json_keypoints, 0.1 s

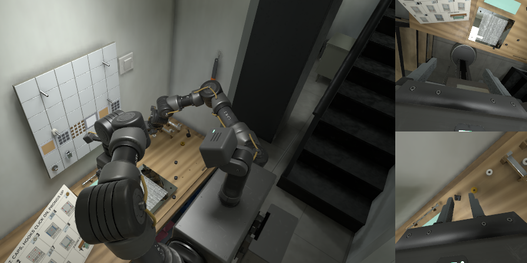R 680 -370 157, 48 -7 -87, -46 -87 -19, 35. L 363 133 565, 0 0 -100, 0 -100 0, 110. Base. Camera -54 507 1315, 31 -64 -70, -84 -53 12
{"right": {"points": [622.6, -362.2, 262.0, 693.2, -346.1, 162.4, 667.6, -394.0, 151.9]}, "left": {"points": [363.3, 133.4, 685.2, 363.4, 68.4, 565.2, 363.3, 198.4, 565.2]}, "base": [0.0, 0.0, 0.000]}

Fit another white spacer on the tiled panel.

{"right": {"points": [639.0, -405.7, 232.2, 698.6, -393.9, 125.0, 673.0, -442.8, 119.7]}, "left": {"points": [363.5, 133.5, 684.7, 363.5, 68.4, 564.7, 363.4, 198.4, 564.7]}}
